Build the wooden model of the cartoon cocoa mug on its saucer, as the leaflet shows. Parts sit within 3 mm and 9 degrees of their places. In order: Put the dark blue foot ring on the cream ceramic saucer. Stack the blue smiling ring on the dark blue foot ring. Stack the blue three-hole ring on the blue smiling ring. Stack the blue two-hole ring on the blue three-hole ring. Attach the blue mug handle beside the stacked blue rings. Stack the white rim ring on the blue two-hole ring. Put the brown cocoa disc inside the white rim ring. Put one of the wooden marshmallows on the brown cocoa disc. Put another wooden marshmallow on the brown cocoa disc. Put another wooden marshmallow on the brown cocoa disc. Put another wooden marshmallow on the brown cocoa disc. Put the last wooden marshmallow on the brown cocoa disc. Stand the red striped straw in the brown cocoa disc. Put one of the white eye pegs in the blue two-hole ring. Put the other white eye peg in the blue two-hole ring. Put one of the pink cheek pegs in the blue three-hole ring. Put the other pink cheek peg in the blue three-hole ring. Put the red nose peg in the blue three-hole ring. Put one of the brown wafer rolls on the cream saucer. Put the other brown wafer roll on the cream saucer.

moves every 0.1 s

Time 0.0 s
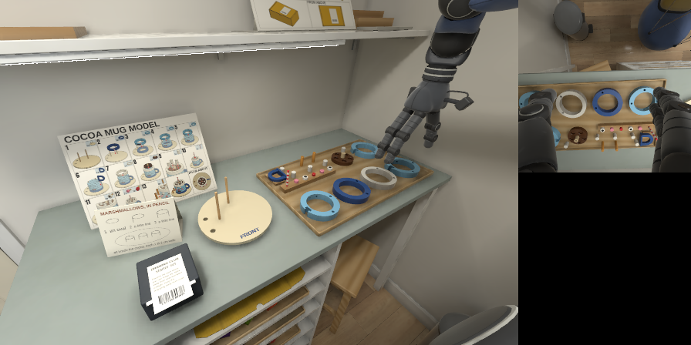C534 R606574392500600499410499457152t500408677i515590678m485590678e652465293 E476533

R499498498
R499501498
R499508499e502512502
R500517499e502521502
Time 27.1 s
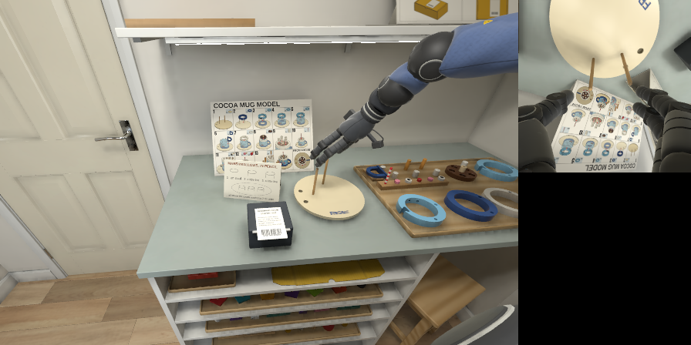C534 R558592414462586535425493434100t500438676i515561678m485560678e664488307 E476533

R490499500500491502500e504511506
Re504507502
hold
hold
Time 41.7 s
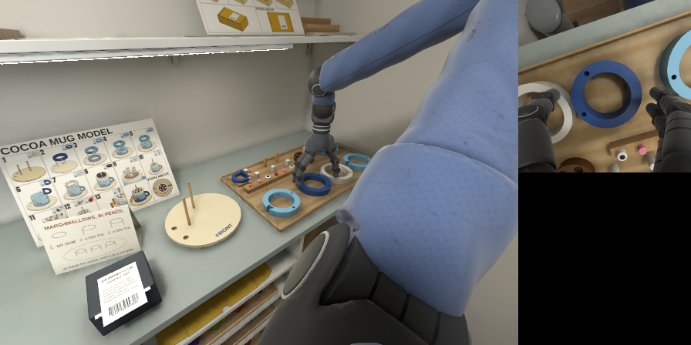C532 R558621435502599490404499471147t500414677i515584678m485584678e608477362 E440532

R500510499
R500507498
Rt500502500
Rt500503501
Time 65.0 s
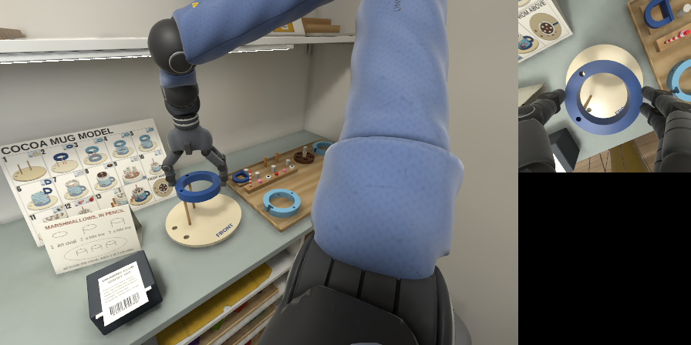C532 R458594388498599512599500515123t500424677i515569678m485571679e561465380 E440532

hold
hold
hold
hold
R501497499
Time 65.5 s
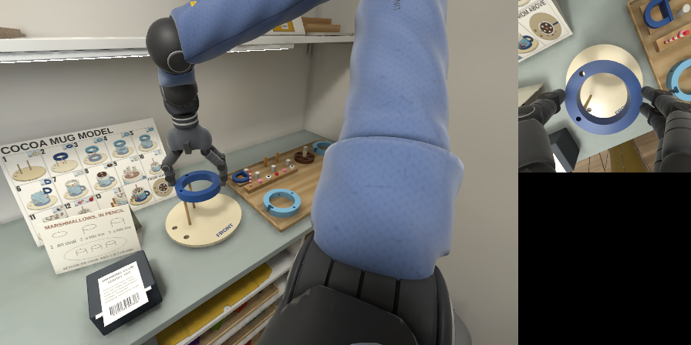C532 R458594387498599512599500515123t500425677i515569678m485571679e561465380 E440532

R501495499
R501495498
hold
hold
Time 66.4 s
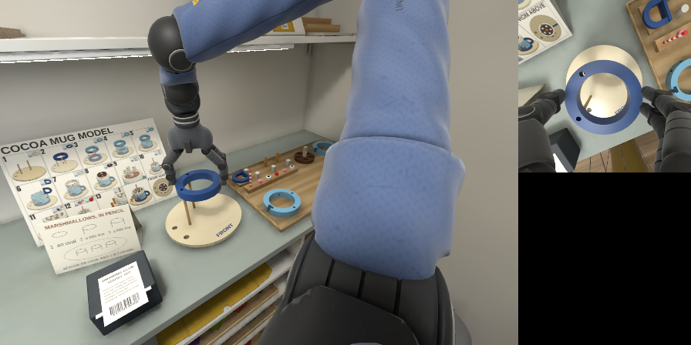C532 R458593388498599512599500514123t500425677i515569678m485571679e562465380 E440532

R500503499
R500503498
R500502498
R500498498
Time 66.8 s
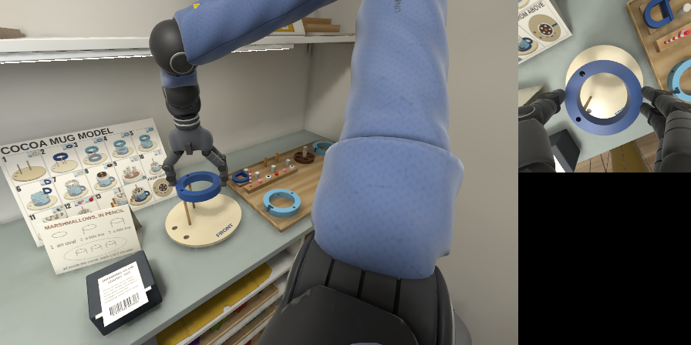C532 R458595388497599512599501514123t500425677i515569678m485571679e562466381 E440532

hold
hold
Rt500525498i500479499m500471499
hold
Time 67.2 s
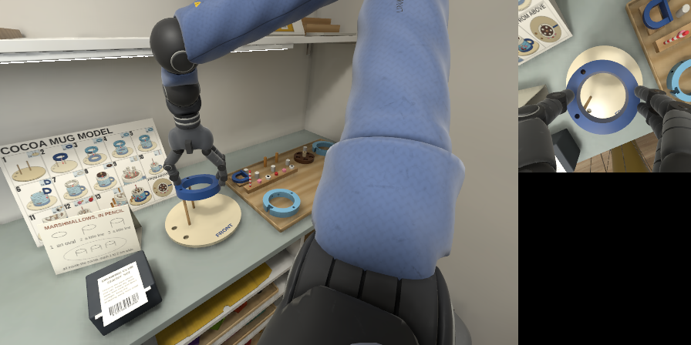C532 R458594388497599512599501514103t500438678i515558679m485568679e562466380 E440532

hold
R499498497t500523498i500481499m500473499
R499496497t500515500i500486500m500478500
R499496497t500508500i500492500m500484500
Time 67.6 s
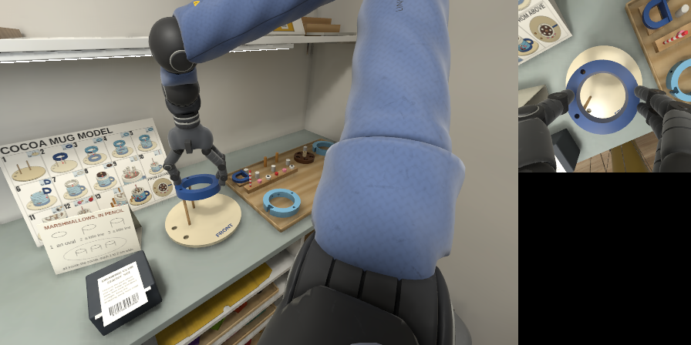C532 R458594388498599512599501514102t500438678i515558679m485567679e562465380 E440532

Rt500502500i500496500m500489500
Rt500499500i500499500m500491500
Rt500497500i500501500m500493500
R499497498t500495499i500502500m500495500
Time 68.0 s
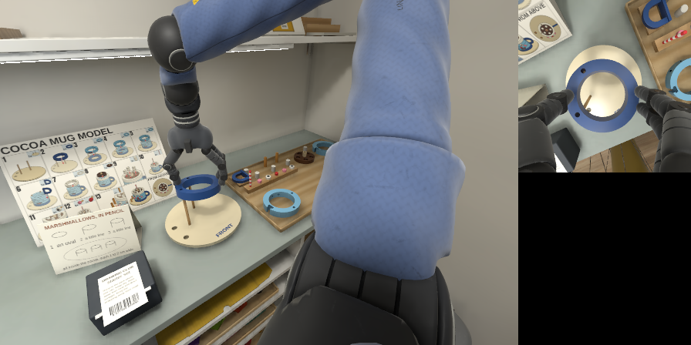C532 R458593388498599512599500514103t500436678i515559679m485565678e562465380 E440532

R499493497503501500500t500494499i500503500m500496500
R501490496506502501500t500500499m500498500
R502491493510503502500i500504499m500501500e503501500
R503495492513504503500m500501500e500507507
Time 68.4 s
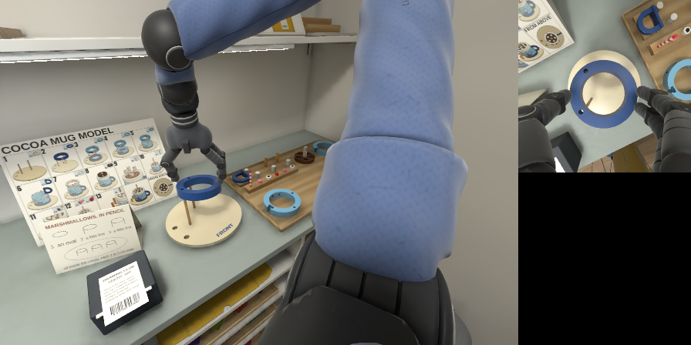C532 R458590387496597523599501510105t500435677i515562678m485563678e562463378 E440532

R502499495509503502500m500501500e498506507
Ri500501500e500503504
R500499499
Rt500499500i500501501m500502500
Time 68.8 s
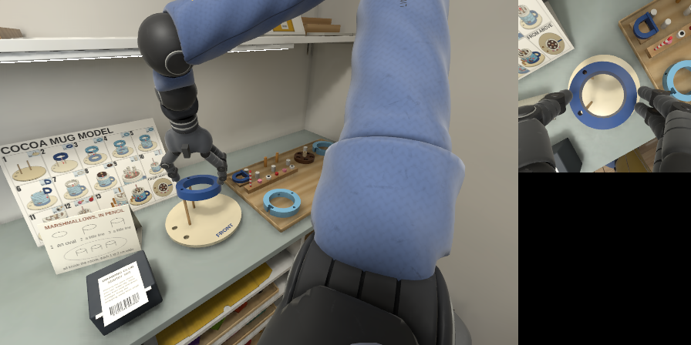C532 R458590386496596528600502509106t500435677i515564678m485563678e561464379 E440532

Rt500490500i500510500m500510500
Rt500482500i500518500m500518500
Rt500482500i500518500m500518500
hold
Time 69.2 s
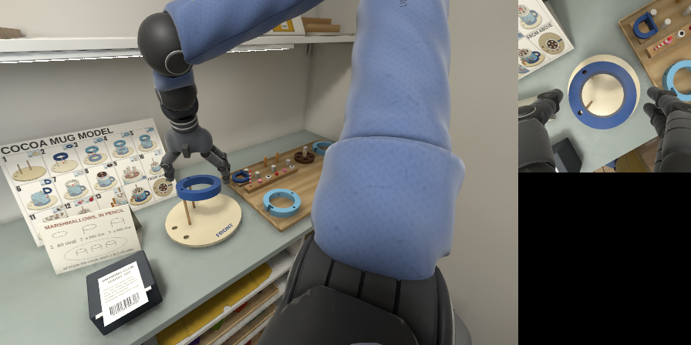C532 R459590386496596528600502509142t500417677i515582678m485582678e561464379 E440532

hold
Rt500498500
hold
hold
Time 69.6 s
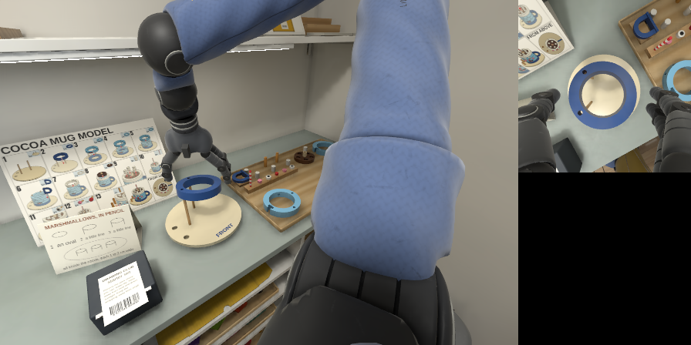C532 R459590386496596528600502509148t500414677i515584678m485584678e561464379 E440532

R500500500496499500500
R499501502491499499500t500501500
R498503505485498498500
R497504507481497498500
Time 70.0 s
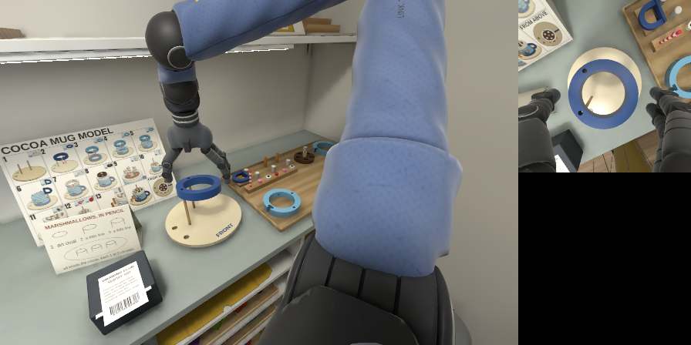C532 R458591387497599516599501510147t500415677i515584678m485584678e564468383 E440532

R498507505483497498500
R500510501491498499500
R500511497497500499500
R500510495
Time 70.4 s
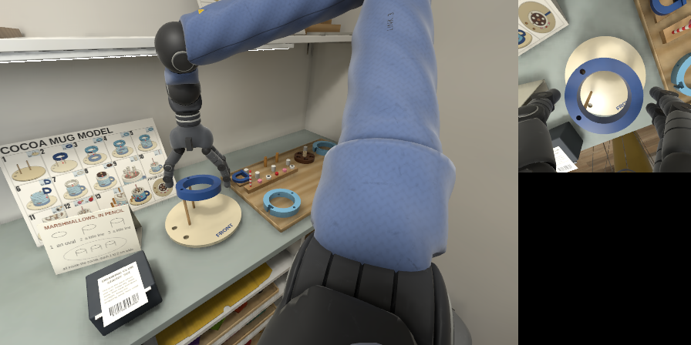C532 R457596388499600499599501513147t500415677i515584678m485584678e564474387 E440532

R500507496
hold
hold
hold
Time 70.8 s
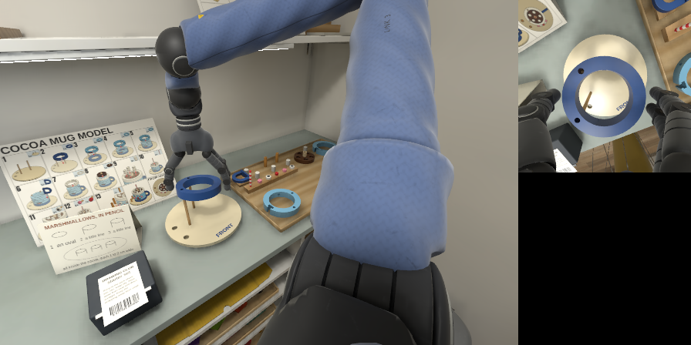C532 R457598388499600499599501513147t500415677i515584678m485584678e563475388 E440532

R500497499t500501500i500499500m500499500
R499497500t500509500i500491500m500491500
Rt500511500i500489500m500489500
R500498499t500510499i500489499m500489499
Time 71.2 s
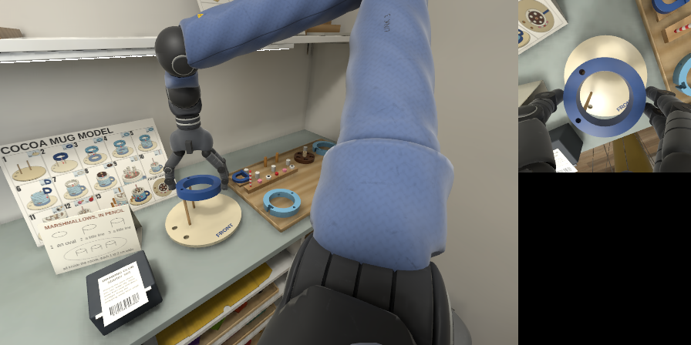C532 R457598388499600499599501513131t500422677i515576679m485576679e563475388 E440532

Rt500506499i500490499m500490499
Rt500499501i500498501m500498501
Rt500512504i500489503m500490503
Rt500526504i500480503m500481503
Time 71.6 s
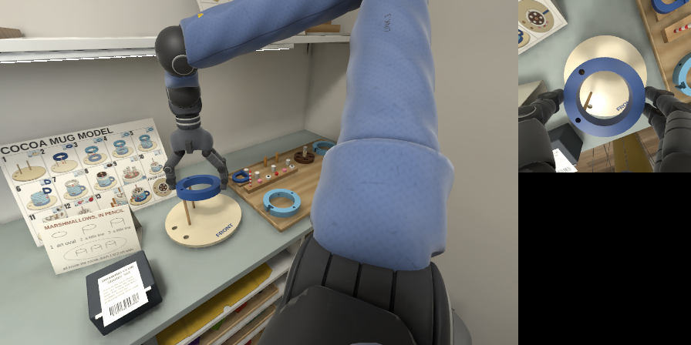C532 R457597388499600499599501513125t500425678i515573679m485573679e563475388 E440532

Rt500530503i500476502m500477502
Rt500531501i500473501m500473501
Rt500532500
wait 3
R500499498501500500500
R500498497504500500500
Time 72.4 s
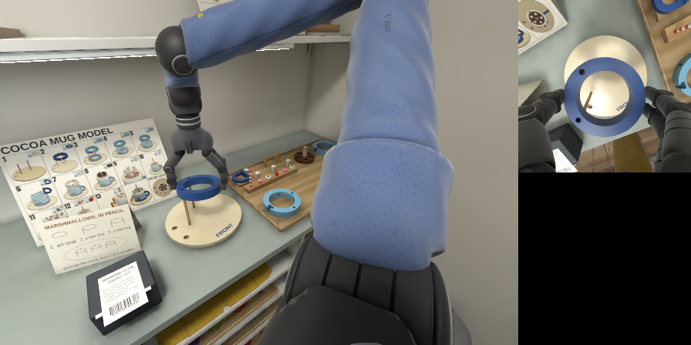C532 R457598388499600500599501513123t500426678i515572679m485572679e563475388 E440532

R500498497506500501500
R500498496506500501500
R500499496506500500500
R500499496506500500500
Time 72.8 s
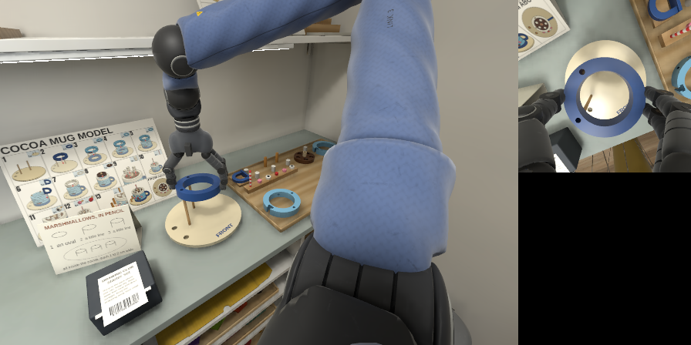C532 R457597388498600508599501513123t500426678i515572679m485572679e562472386 E440532

R500500496506500500500
R500500496506500500500
R500499498499500500500
R500500499
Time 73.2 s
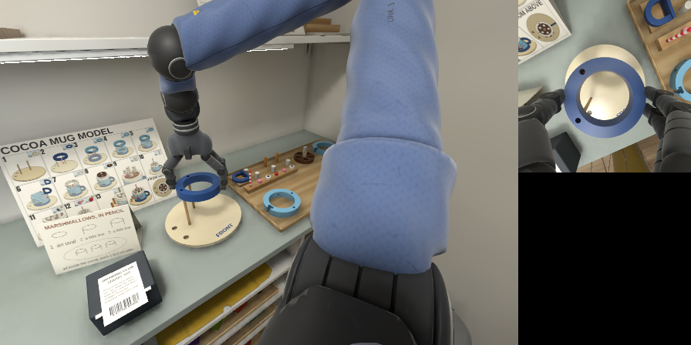C532 R457597387497599514599501513123t500426678i515572679m485572678e562471385 E440532

hold
R500499498501500499500
hold
hold
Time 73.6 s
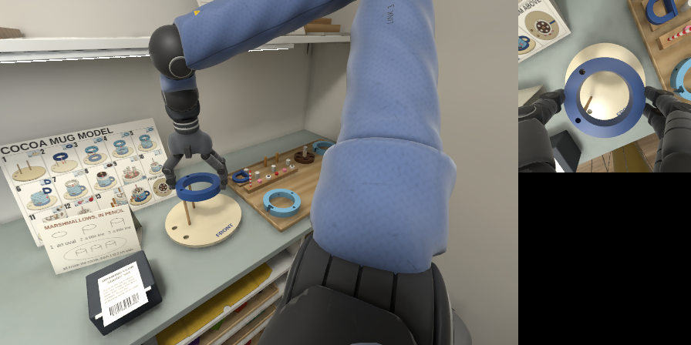C532 R457597387498599511599501513123t500426678i515572679m485572678e561471385 E440532

R500500498501499500500
R501500499501498500500
R501500498501498499500
R500500498503499499500
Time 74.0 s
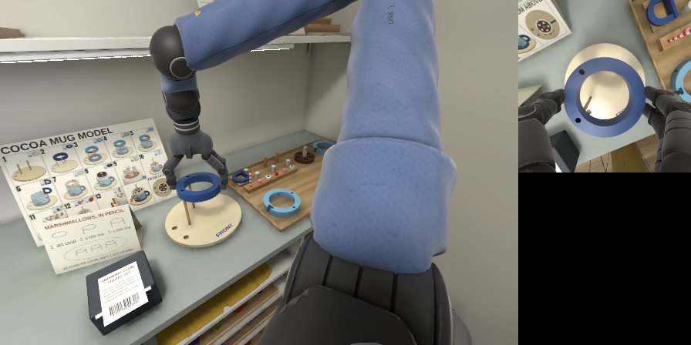C532 R457597388498599512599500515123t500426678i515572679m485572678e561471385 E440532

R500499497504500499500
R500498497504500500500
R500499497504500500500
R500499497504500500500
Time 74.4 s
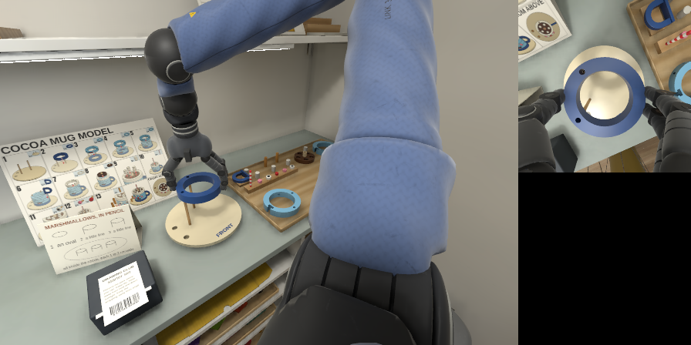C532 R457598387498598518599499515123t500426678i515572679m485572678e558468384 E440532

R500499498504500500500
hold
hold
R501503499498500500500
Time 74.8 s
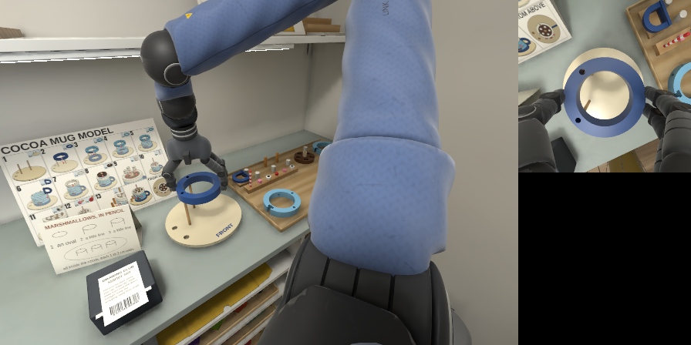C532 R457598387499598521599498515123t500426678i515572679m485572678e557467383 E440532

R501508500496500500500
R501515500
R500519499
R500522498
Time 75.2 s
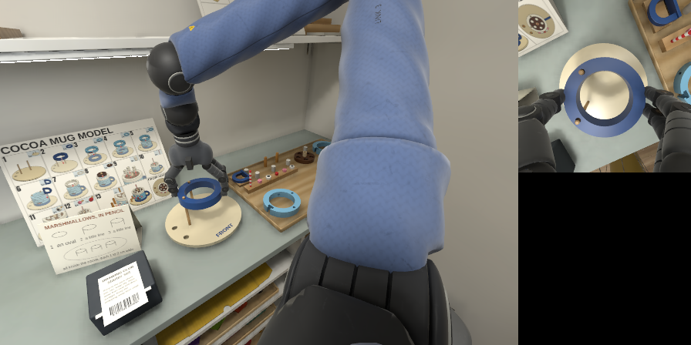C532 R457605387499599517599499515123t500426678i515572679m485572678e556471387 E440532

R500523498
R500524499
R500523499
R501523499500500501500
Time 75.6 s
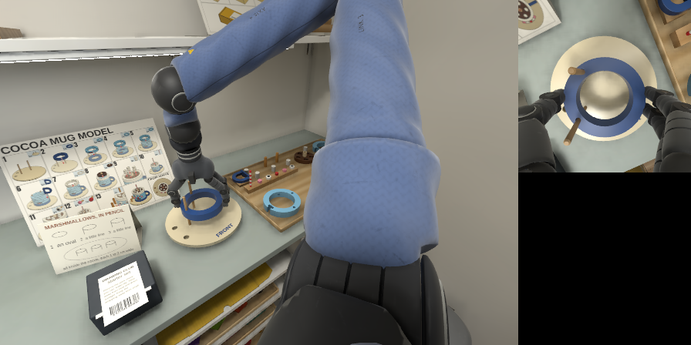C532 R457615387499598517599499515123t500426678i515572679m485572678e551475392 E440532

R501522499
R500516499
R500509499
R500503499
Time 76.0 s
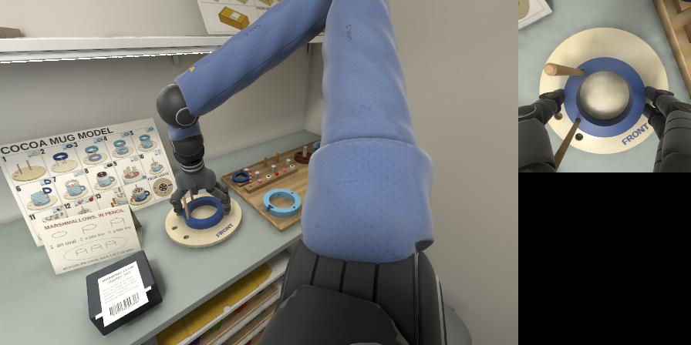C532 R458623387498599517599499515123t500426678i515572679m485572678e548479395 E440532

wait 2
Rt500523501i500480501m500480501
Rt500508501i500493501m500493501
Rt500499500i500501500m500501500
Rt500498500i500502500m500502500
Rt500497500i500503500m500503500
Rt500497500i500504500m500504500
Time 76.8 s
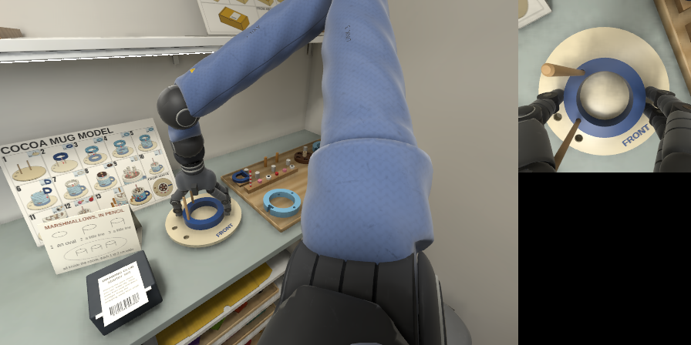C532 R458624387498599517599500515130t500422677i515575678m485575678e548479395 E440532

Rt500494500i500506500m500507500
Rt500496500i500504500m500505500
hold
hold
R500497498
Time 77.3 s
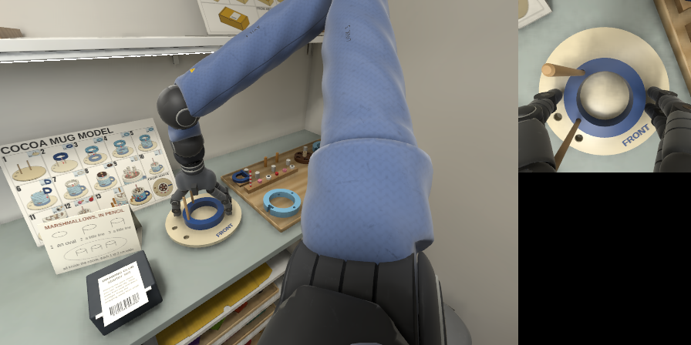C532 R458624387498599517599500515140t500418677i515580678m485581678e548479395 E440532

R500490498
R501480498
R501467497
R500456497
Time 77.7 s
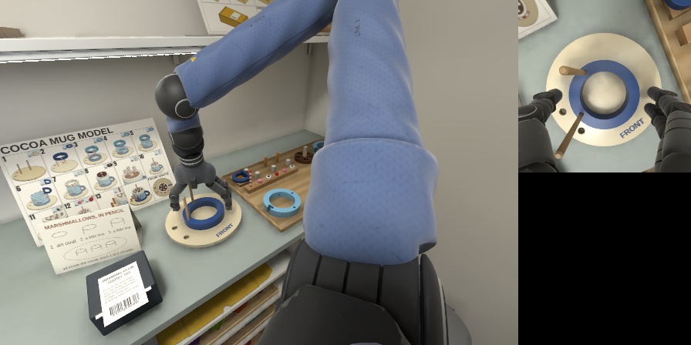C532 R458616387498598517599500515140t500418677i515580678m485581678e552476392 E440532

R500452498
R500455498
R500466498
R500476499
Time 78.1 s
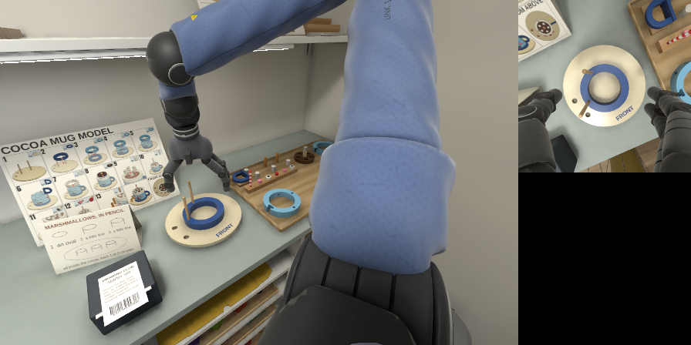C532 R457598387498598517599500515140t500418677i515580678m485581678e559468384 E440532

R500488499
R500495498
hold
hold
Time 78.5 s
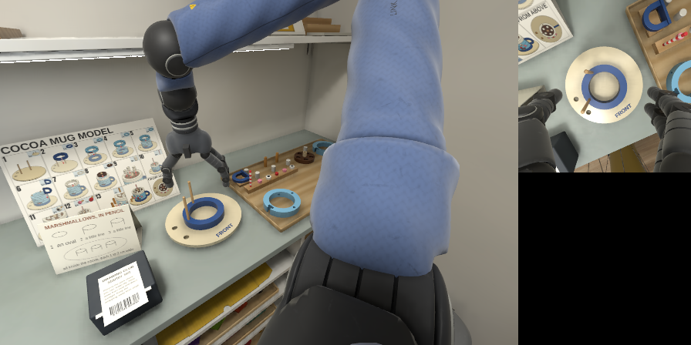C532 R457595387498598517599499515140t500418677i515580678m485581678e560467382 E440532

R506498502500506501500t500497500i500504500m500503500
R514497506499513502500
R524497510499523504500
R532498514499531505500
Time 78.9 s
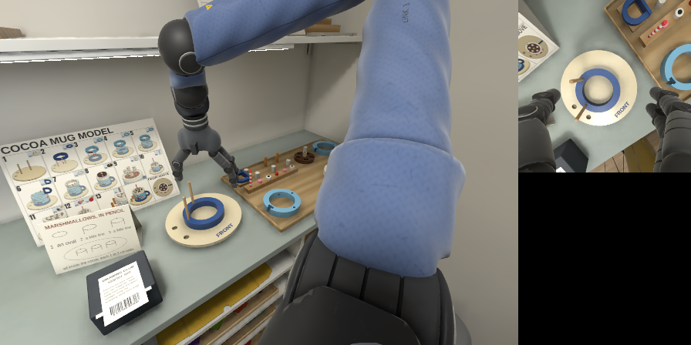C532 R463594390498599516600503495147t500415677i515584678m485584678e568471383 E440532

R536499517498535505500e537512495
R537499518498536505500e535506488
R538498517499538504500e536510489
R538499517499538504500e531501482
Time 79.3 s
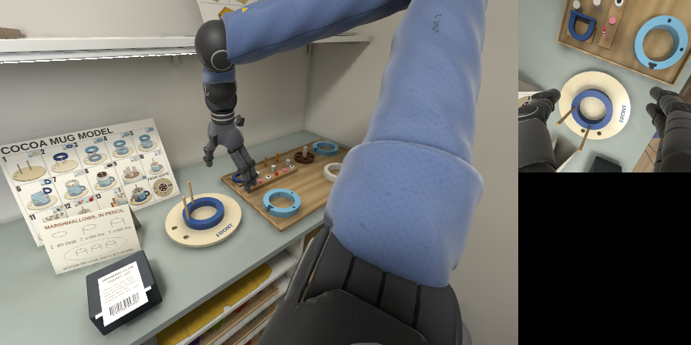C532 R480594399499599514578510438147t500415677i515584678m485584678e584476380 E440532

R539499518499538504500e528497480
R540498518499539504500e530505485
R539499518499538504500
R538500519499538503500
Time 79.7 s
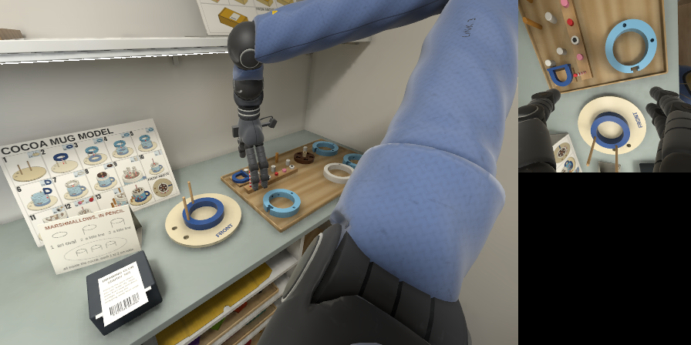C532 R497594408500599512530511405147t500415677i515584678m485584678e598478372 E440532

R538500518500538503500
R538499518500538503500
R539498518500538502500
R538499518500537502500
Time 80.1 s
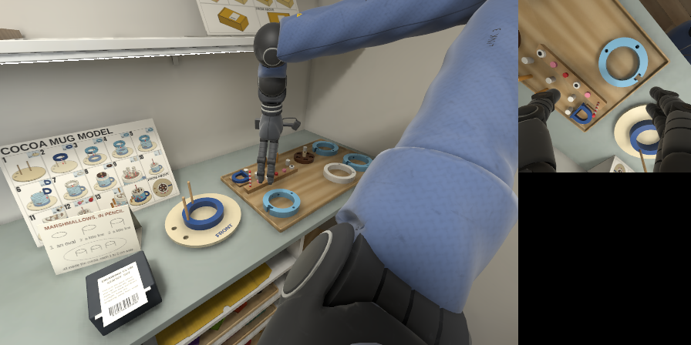C532 R514595417501599510473510404147t500415677i515584678m485584678e609483367 E440532

R537500518500538502500e509489480
R538500518500538502500e505483478
R539499518500538502500e509493483
R538500518500538503500
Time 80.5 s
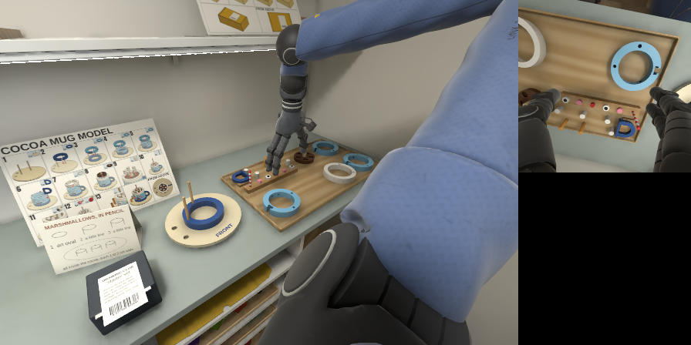C532 R528595425502600508429508430147t500415677i515584678m485584678e614479359 E440532

R539501519500538502500
R539500519501538501500
R537500518501538501500
R537499517501538501500e507504496
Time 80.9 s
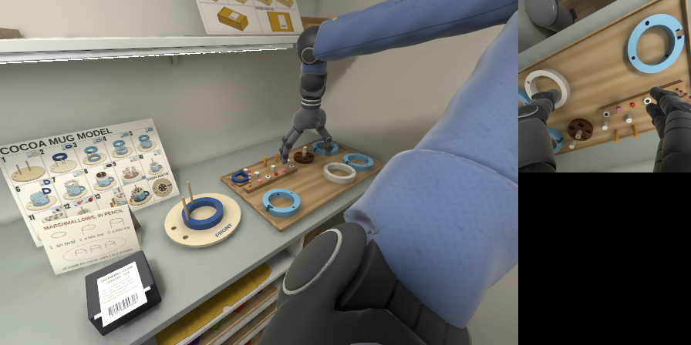C532 R547596435503600506401504487147t500415677i515584678m485584678e619482355 E440532

R538500518501538501500e497491494
R539500519501538501500e496492496
R537500518501537501500
R538501518501538501500
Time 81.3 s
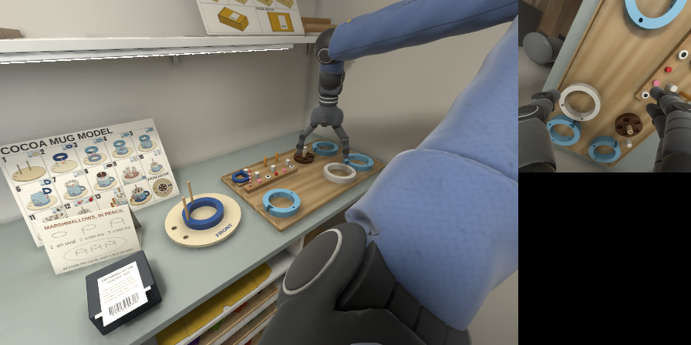C532 R561596443504600504407502537147t500415677i515584678m485584678e620481353 E440532

R538502518501538500500
R538502518501539500500e494498506
R537502519501538499500e491495507
R536500518501537499500e497506510
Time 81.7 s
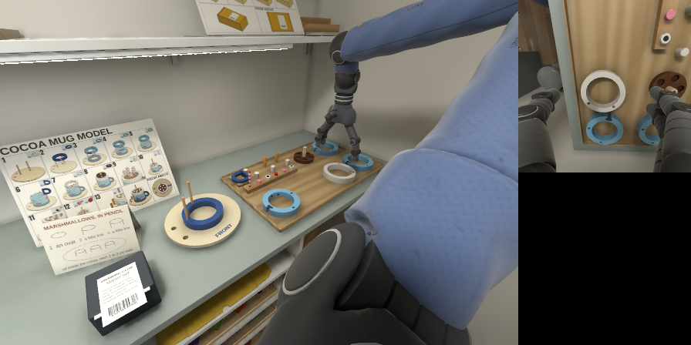C532 R578598451505600502443501582147t500415677i515584678m485584678e620481353 E440532

R536502518502538499500e498509511
R537503518502537499500e493502511
R535503517502535499500e494505513
R530503515502531499500e499513514
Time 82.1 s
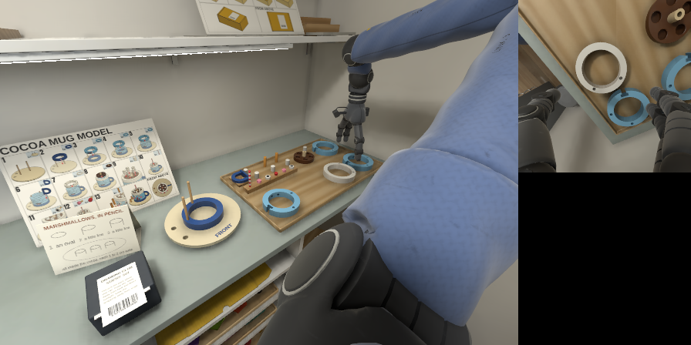C532 R594599460506600500496500600147t500415677i515584678m485584678e619483357 E440532

R523505511501524499500e500514513
R515505507501516499500e496506511
R507502502501507499500e495501508
R501498499
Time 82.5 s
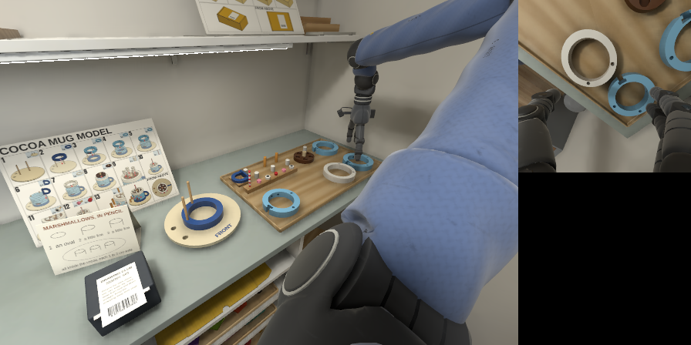C532 R601601464507600499522499598147t500415677i515584678m485584678e618485359 E440532

hold
hold
B500501501
B498506510
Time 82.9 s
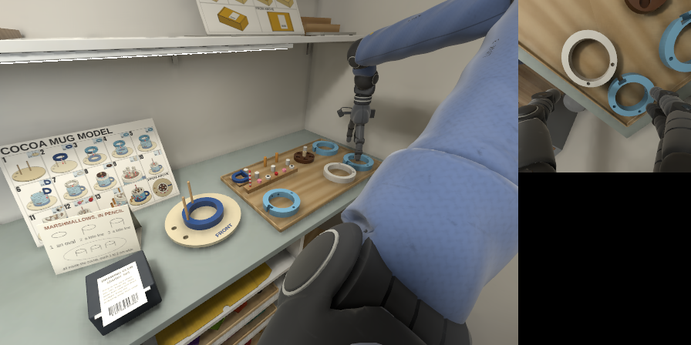C532 R601601464507600500522499598147t500415677i515584678m485584678e618485359 E440532

B495513524
B494517532
B495514526
hold
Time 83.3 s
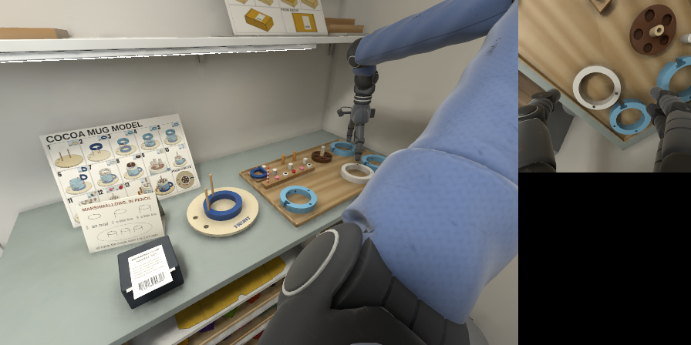C532 R601600464508600500522498598147t500415677i515584678m485584678e620484360 E440532

hold
hold
hold
hold
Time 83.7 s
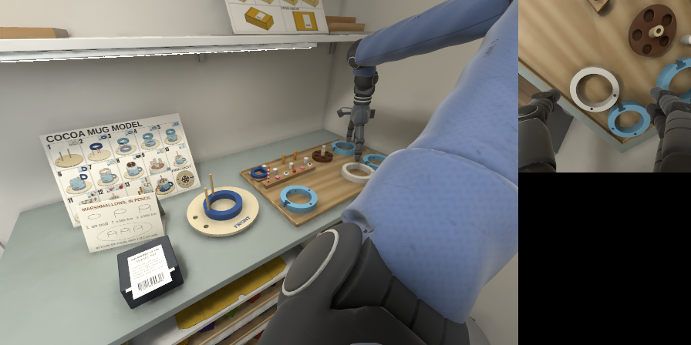C532 R601602464507600499522499598147t500415677i515584678m485584678e618485359 E440532

hold
hold
hold
hold
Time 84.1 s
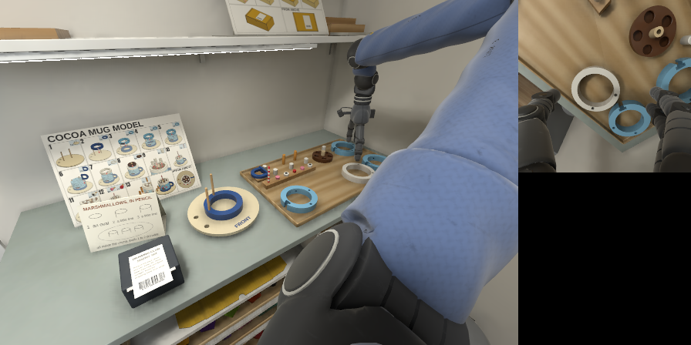C532 R601601464507600500522499598147t500415677i515584678m485584678e618485359 E440532

hold
R500498501500494500500
R501498504499487500500
R502499508498478501500
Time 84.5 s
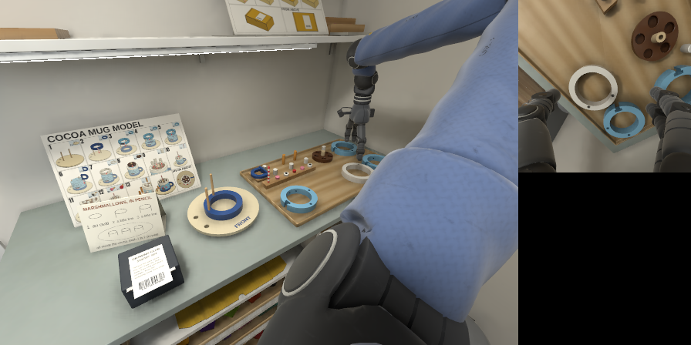C532 R601601465507600500512500599147t500415677i515584678m485584678e616484360 E440532

R502499512498470501500
R503499514497466502500
R503499514497464502500e477495518
R504499514498462502500
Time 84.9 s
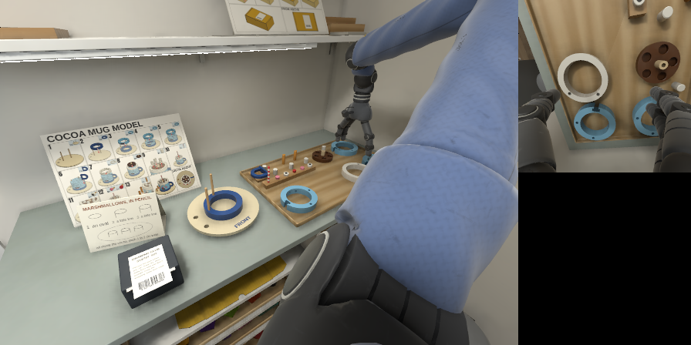C532 R603601472505600498456504590147t500415677i515584678m485584678e609481365 E440532

R504499514499463501500
R504499514499463502500
R504500515498462502500
R504500515498462502500
